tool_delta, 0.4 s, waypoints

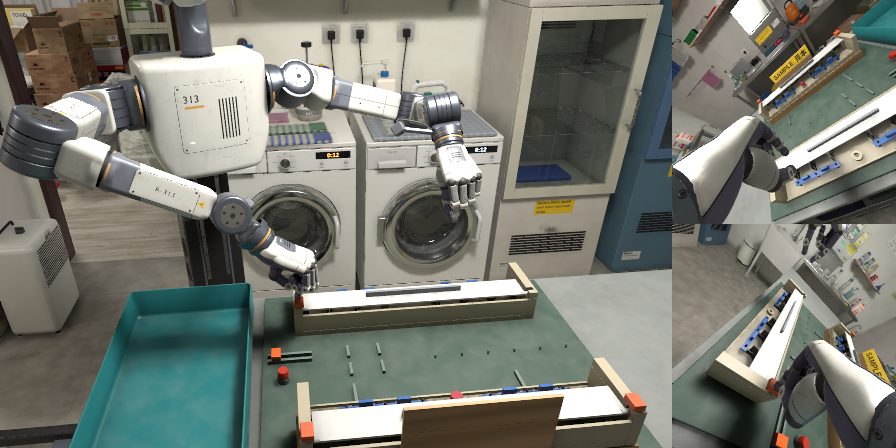R -80 613 844, 7 100 -7, 99 -6 9, 0, tips 21 44 80, 18 42 123, 6 44 74, -10 41 66, -22 39 60. L 234 502 975, 6 99 -10, -15 11 98, 7, tips 15 -31 124, 15 -62 125, 6 -43 74, -10 -40 66, -22 -39 59. Camera 717, -1 47 88, 100 1 0

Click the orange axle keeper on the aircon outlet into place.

R499496493502502500500t501500500i498514504m500500500r500500500l500500500 L499497502500500500501t500501500i500500499m500500500r500500500l500500500
